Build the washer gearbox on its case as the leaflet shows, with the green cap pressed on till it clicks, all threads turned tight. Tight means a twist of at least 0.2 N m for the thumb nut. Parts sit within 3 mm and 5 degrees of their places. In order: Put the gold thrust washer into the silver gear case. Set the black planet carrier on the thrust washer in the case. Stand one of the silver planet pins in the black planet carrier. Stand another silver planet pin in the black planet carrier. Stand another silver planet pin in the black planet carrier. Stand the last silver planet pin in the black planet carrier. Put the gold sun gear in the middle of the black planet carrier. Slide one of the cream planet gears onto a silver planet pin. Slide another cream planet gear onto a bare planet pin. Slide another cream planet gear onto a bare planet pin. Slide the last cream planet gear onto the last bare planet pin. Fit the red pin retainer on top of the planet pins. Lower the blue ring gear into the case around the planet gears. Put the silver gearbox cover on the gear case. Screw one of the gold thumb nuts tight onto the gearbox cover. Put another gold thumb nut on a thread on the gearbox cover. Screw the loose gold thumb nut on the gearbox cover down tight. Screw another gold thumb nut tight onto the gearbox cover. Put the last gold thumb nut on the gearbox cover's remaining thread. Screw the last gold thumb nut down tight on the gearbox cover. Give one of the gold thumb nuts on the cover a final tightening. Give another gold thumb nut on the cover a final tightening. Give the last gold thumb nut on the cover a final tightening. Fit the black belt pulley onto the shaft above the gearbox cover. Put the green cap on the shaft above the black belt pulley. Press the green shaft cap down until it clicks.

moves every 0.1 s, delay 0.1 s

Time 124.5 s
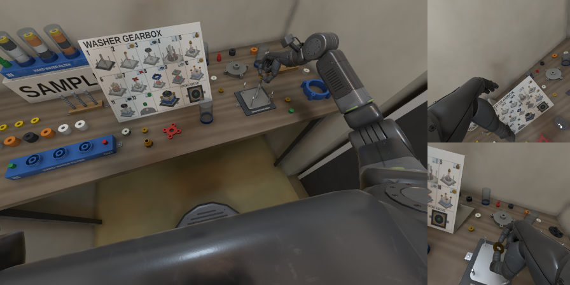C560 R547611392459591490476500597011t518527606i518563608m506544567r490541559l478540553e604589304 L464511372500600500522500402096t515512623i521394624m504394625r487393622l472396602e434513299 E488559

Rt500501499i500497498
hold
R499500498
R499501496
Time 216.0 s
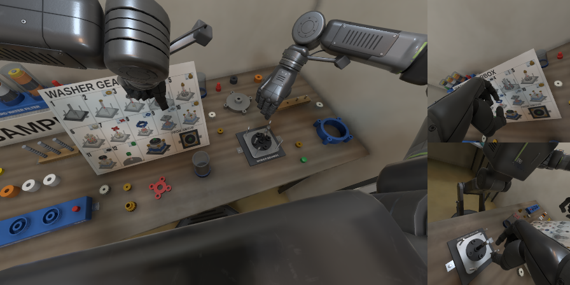C560 R547604340503600497432500427008t515530624i515563626m506544574r490540566l479539559e613546309 L466578324501600500561500421006t517468606i518438608m506456575r490460566l478461559e405516289 E488559

R522515533498535498500
R521516532498534498500
R522516532498535499500
R521516532497534499500
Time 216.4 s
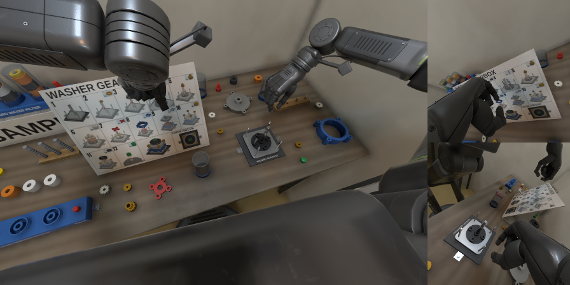C560 R555610352503600492406500465008t515530624i515563626m506544574r490540566l479539559e616548306 L466578324501600500561500421006t517468606i518438608m506456575r490460566l478461559e405516289 E488559

R523516532497535499500
R522516532498535500500e503503497
R522516532498534500500
R521515532498534501500
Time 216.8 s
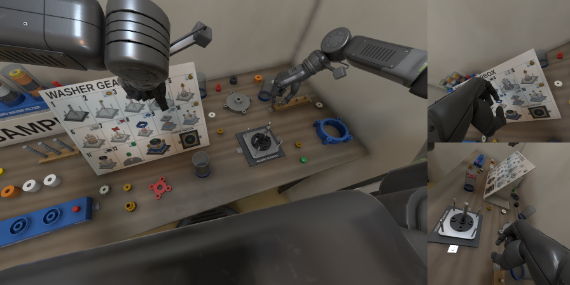C560 R563617365499599487400500510008t515530624i515563626m506544574r490540566l479539559e618551304 L466578324501600500561500421006t517468606i518438608m506456575r490460566l478461559e405516289 E488559

R520514528498531501500
R518513525499528501500
R513513519499521500500
R509513513499515500500
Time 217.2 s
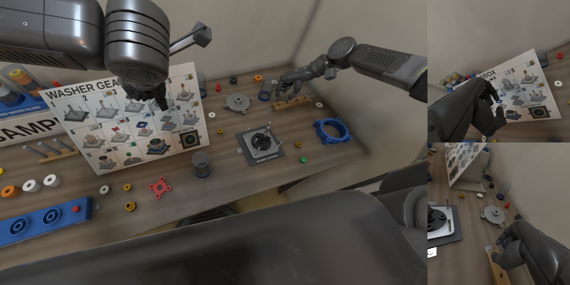C560 R571623376492599486413500549008t515530624i515563626m506544574r490540566l479539559e618553304 L466578324501600500561500421006t517468606i518438608m506456575r490460566l478461559e404516289 E488559

R504509506500508500500
hold
hold
hold
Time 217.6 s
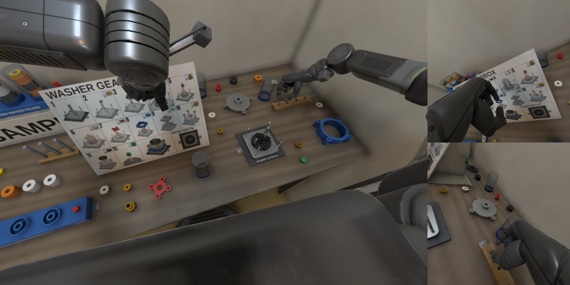C560 R573627380489598486421500561008t515530624i515563626m506544574r490540566l479539559e618554304 L466578324501600500561500421006t517468606i518438608m506456575r490460566l478461559e404516289 E488559

R499503499
R499508499
R499513499
R499514499
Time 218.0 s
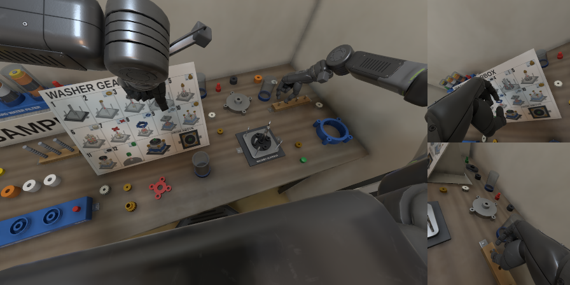C560 R573628380489598486421500561008t515530624i515563626m506544574r490540566l479539559e617555304 L466578324501600500561500421006t517468606i518438608m506456575r490460566l478461559e404516289 E488559

R499513499e496503505
R499510499
R500505499
hold
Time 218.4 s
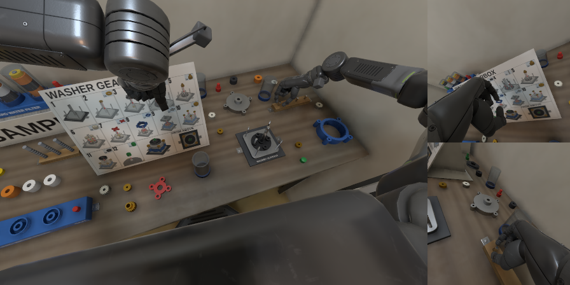C560 R573634380489598486421500561008t515530624i515563626m506544574r490540566l479539559e616556306 L466578324501600500561500421006t517468606i518438608m506456575r490460566l478461559e404516289 E488559

hold
Rt500502500i500496500
Rt500504500i500494500
Rt500504500i501494500
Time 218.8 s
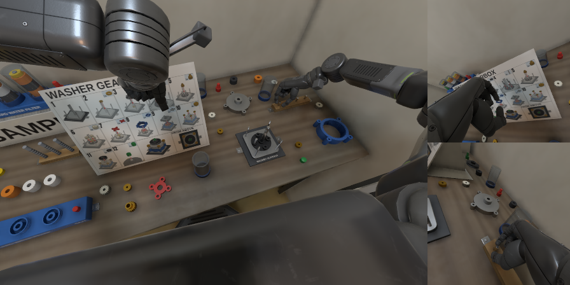C560 R573634380489598486421500561006t515531624i515560626m506544574r490540566l479539559e616557306 L466578324501600500561500421006t517468606i518438608m506456575r490460566l478461559e404516289 E488559

Rt500504500i501493500
Rt500504500i501494499
Rt500504500i500498499
Rt500502499i501494498
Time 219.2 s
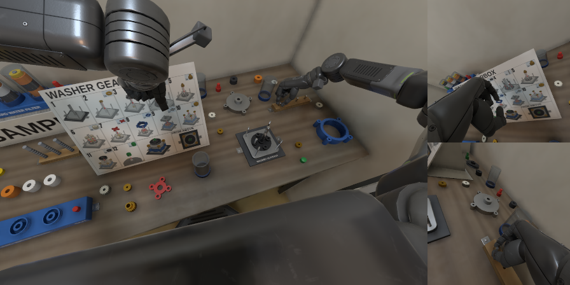C560 R573634380489598486421500561000t515535624i516555627m506544574r490540566l479539559e616556306 L466578324501600500561500421006t517468606i518438608m506456575r490460566l478461559e405516289 E488559

Ri501493498m500500498r500500498l500500498
Rm500500497r500500497
Rt501503499l500500498
Ri501495499m500500498
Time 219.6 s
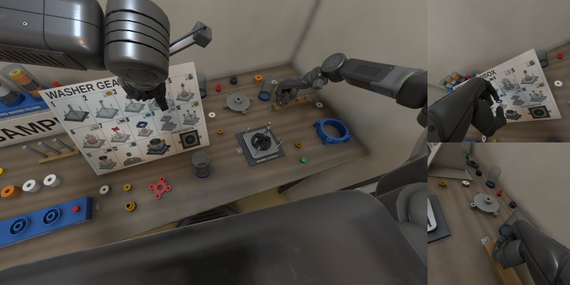C560 R573634380489598486421500561000t515535624i516555626m506544572r491540564l479539558e616557306 L466578324501600500561500421006t517468606i518438608m506456575r490460566l478461559e405516289 E488559

hold
hold
hold
Rt500501500i500497499
Rt500499500i499500500
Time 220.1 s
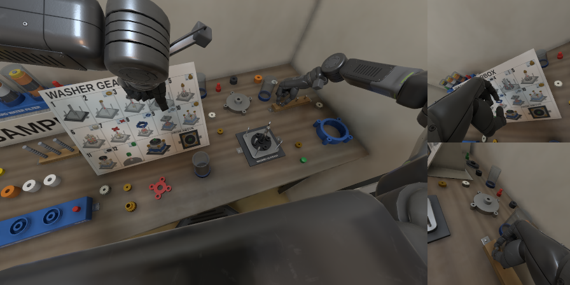C560 R573634380489598486421500561000t515535624i516555627m506544570r491540563l479539557e616557306 L466578324501600500561500421006t517468606i518438608m506456575r490460566l478461559e405516289 E488559

Ri500501500
Rt500498500i500501500
R499499499t500497500i500502500
Rt500497500i500504500
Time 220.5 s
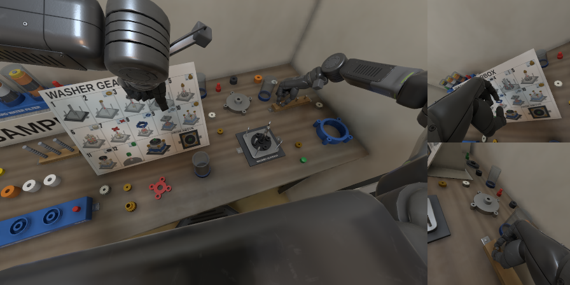C560 R573634380489598486421500561001t515533624i516555627m506544570r491540563l479539557e616557306 L466578324501600500561500421006t517468606i518438608m506456575r490460566l478461559e405516289 E488559

Rt500495500i499512499m500500502r500500501l500500501
Rt500498500i498513497m500500503r500500502l500500502
Rt501500500i499507497m500500503
Rt500502500i500501500r500500502
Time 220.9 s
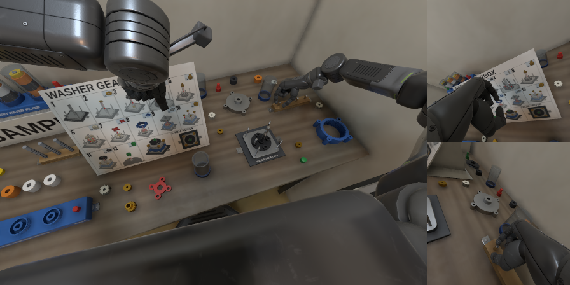C560 R573635380489598486421500561010t515529624i515565625m507544573r491540565l479539558e616557306 L466578324501600500561500421006t517468606i518438608m506456575r490460566l478461559e404516289 E488559

Ri500497501l500500501
Rm500500501
hold
R500498499
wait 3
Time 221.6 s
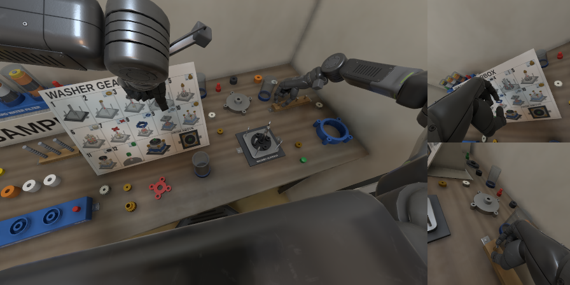C560 R573634380489598486421500561007t515531624i515563625m507544574r491540566l479539560e616557306 L466578324501600500561500421006t517468606i518438608m506456575r490460566l478461559e404516289 E488559

Rt500502500i500498500
Rt500504500i500496500
Rt500504500i500496500
Rt500504500i501495500
Rt500504500i501495500
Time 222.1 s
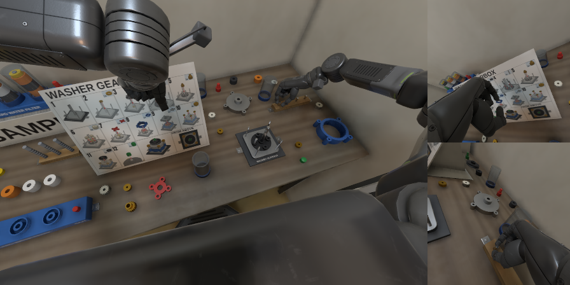C560 R574634380489598486421500561002t515535624i516559625m507544574r491540566l479539560e616557306 L466578324501600500561500421006t517468606i518438608m506456575r490460566l478461559e404516289 E488559

Rt500504500i501495500
Rt500500499i500499500
Rt500502499i500497499m500500499r499500499l500500499
Rm500500497r499500498l500500498
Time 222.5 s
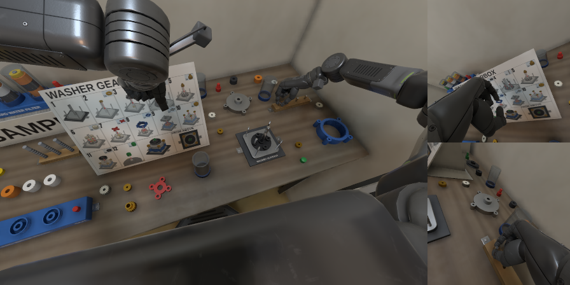C560 R574634380489598486421500561000t515536624i516557626m507544574r491540566l479539560e616557306 L466578324501600500561500421006t517468606i518438608m506456575r490460566l478461559e405516289 E488559

Rt501504500i501495499r500500497
Rm500500497l501500498
Rr500501498
Rt500504499
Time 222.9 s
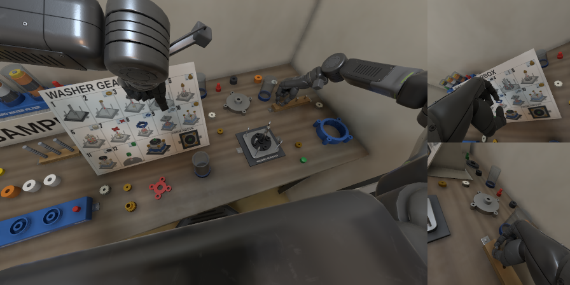C560 R574634380489598486421500561000t515537625i516556626m507544571r490540563l479539557e616557306 L466578324501600500561500421006t517468606i518438608m506456575r490460566l478461559e404516289 E488559

hold
Rt500502499i500498499
Rt500499500i500499500
Ri500501500
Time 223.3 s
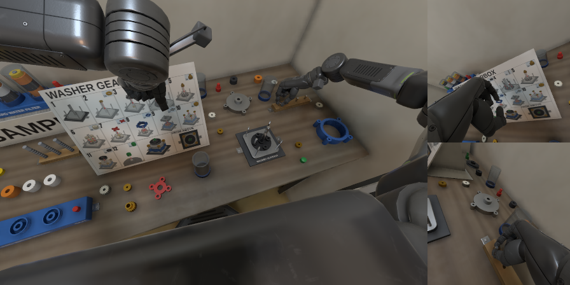C560 R574634380489598486421500561000t515537625i516557626m507544570r490541562l479539557e616557306 L466578324501600500561500421006t517468606i518438608m506456575r490460566l478461559e405516289 E488559

Rt500498500i500502500
Rt500497500i500502500
Ri500503500
Rt500495500i499505500m500500502r500500502l500500501
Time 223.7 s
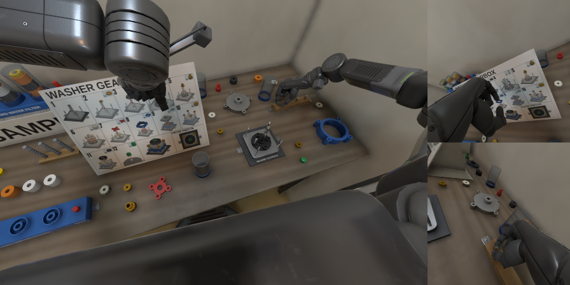C560 R574634380489598486421500561002t515534625i516559626m507544570r490541562l479539557e616557306 L466578324501600500561500421006t517468606i518438608m506456575r490460566l478461559e404516289 E488559

Rt500497500i499504499l500500502
Rm500500502r500500502
Rm500500502r500500502l500500502
hold
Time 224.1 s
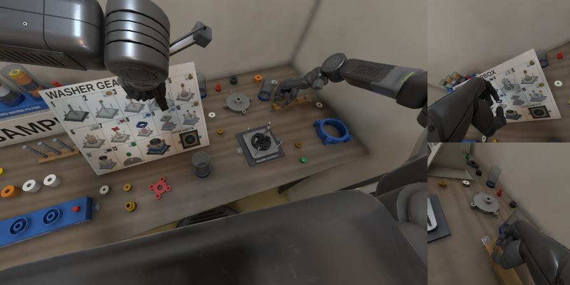C560 R574634380489598486421500561008t515531625i515563625m507544573r490541565l479539559e616557306 L466578324501600500561500421006t517468606i518438608m506456575r490460566l478461559e404516289 E488559

hold
hold
R499498498
R499498497
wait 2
R499499499
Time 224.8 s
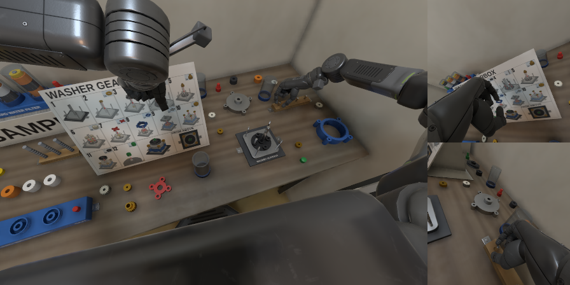C560 R573634380489598486421500561008t515531625i515563625m507544574r490541566l479539560e616556305 L466578324501600500561500421006t517468606i518438608m506456575r490460566l478461559e404516289 E488559

hold
Rt500504500i500498500
Rt500506500i500496500
Rt500506500i500495500
Rt500506500i500495500
Rt500505500i500495500
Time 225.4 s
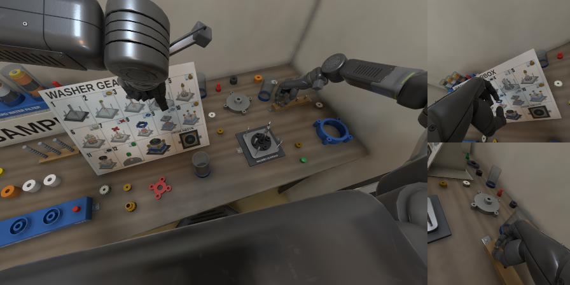C560 R573634380489598486421500561000t515536625i516559625m507544574r490541566l479539560e616556305 L466578324501600500561500421006t517468606i518438608m506456575r490460566l478461559e404516289 E488559

Ri500498500
Rt501503498i501496498r500500499l500500499
Rm500500498r500500498l500500498
Rm500500497r500500497
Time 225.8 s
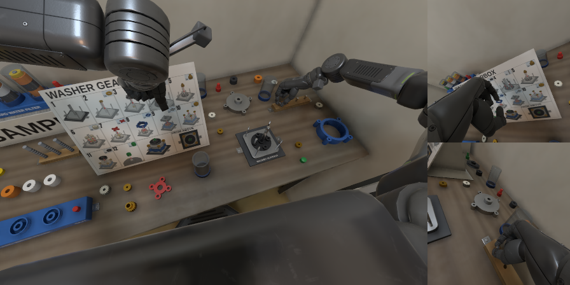C560 R573634380489598486421500561000t515538625i516557625m507544574r490541565l478539559e616556305 L466578324501600500561500421006t517468606i518438608m506456575r490460566l478461559e404516289 E488559

Ri500498499l501500498
hold
hold
R499495499
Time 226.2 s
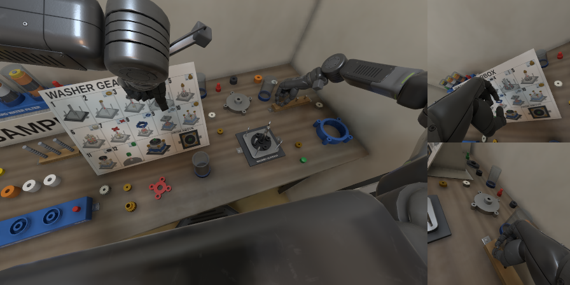C560 R573634380489598486421500561000t515538624i516558625m507544571r490541563l479539557e616556305 L466578324501600500561500421006t517468606i518438608m506456575r490460566l478461559e404516289 E488559

R500491499
R500487499
R499485499
R499482499
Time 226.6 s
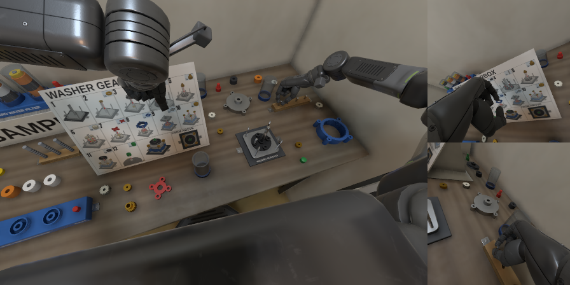C560 R573632380489598486421500561000t515538624i516558625m507544571r490541563l479539557e617556305 L466578324501600500561500421006t517468606i518438608m506456575r490460566l478461559e404516289 E488559

R499481498
R495482492500499500500
R488485484500497500500
R481483474500496499500
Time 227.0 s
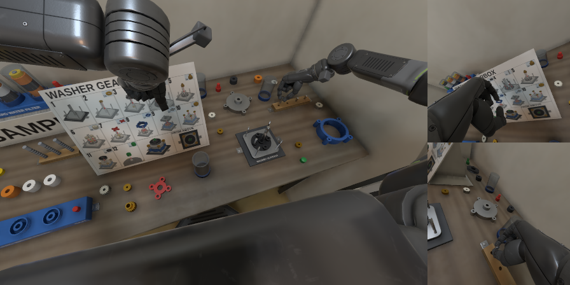C560 R572625378489598486420500560000t515538624i516558625m507544571r490541563l479539557e618553303 L466578324501600500561500421006t517468606i518438608m506456575r490460566l478461559e404516289 E488559

R475478466500495500500
R468472457500493500500
R464469451500492500500e514490478
R462467448499492500500e512491480
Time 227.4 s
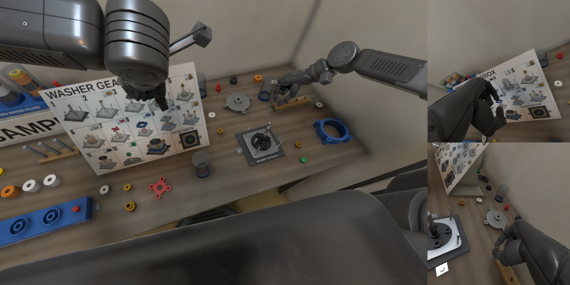C560 R565619367491599486417500555000t515538624i516558625m507544571r490541563l479539557e623551296 L466578324501600500561500421006t517468606i518438608m506456575r490460566l478461559e404516289 E488559

R463468448499492500500e510493482
R465471452499492500500
R469475458500493500500
R476489468500495501500
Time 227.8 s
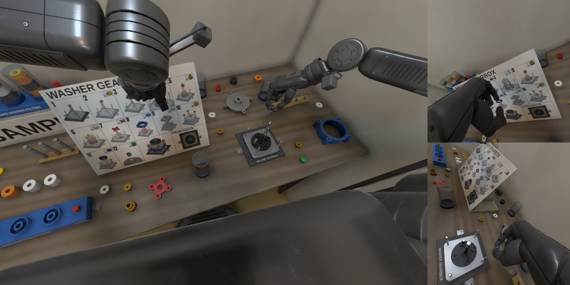C560 R550606346493599485411500545000t515538624i516558625m507544571r490541563l479539557e628548289 L466578324501600500561500421006t517468606i518438608m506456575r490460566l478461559e405516290 E488559

R483505477499496501500
R491520488499498500500
R496529496
R499533499
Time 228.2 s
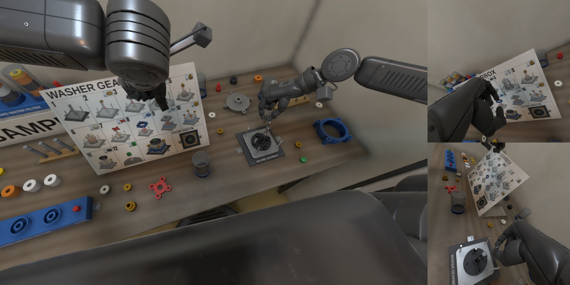C560 R544609339493599484409500541000t515538624i516558625m507544571r490541563l479539557e628548288 L466578325501600500561500421006t517468606i518438608m506456575r490460566l478461559e405516290 E488559

R499533500t499503500i500497500m500500499r500500499
R499530499
R499525499
R500515499
